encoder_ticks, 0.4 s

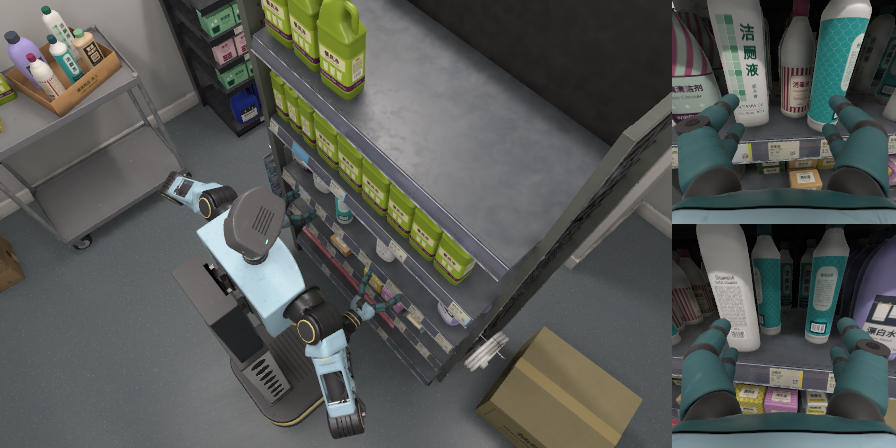R joints -32 50 -40 124 81 54 28, 357 -183 107, 99 12 0, 12 -99 1, 111, tips 19 -63 131, 19 63 131, -19 63 131, -19 -63 131. L joints -30 62 -43 121 85 62 38, 359 247 96, 100 -9 0, -9 -100 0, 93, tips 18 55 131, 19 -54 131, -19 -55 131, -19 54 131. Torso joints 733. Base. Camera -109 -574 1655, 28 38 -88, 77 -64 -3
1679,2618,1589,3457,2971,2659,2371,111,19,-63,131,19,63,131,-19,63,131,-19,-63,131,1707,2755,1562,3430,3017,2752,2482,93,18,55,131,19,-54,131,-19,-55,131,-19,54,131,733,0,0,2048

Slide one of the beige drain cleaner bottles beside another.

1680,2615,1588,3458,2971,2658,2366,111,19,-63,131,19,63,132,-19,64,132,-19,-64,131,1706,2758,1563,3428,3017,2754,2487,93,18,55,131,19,-54,131,-19,-55,131,-19,55,131,733,0,-108,2049
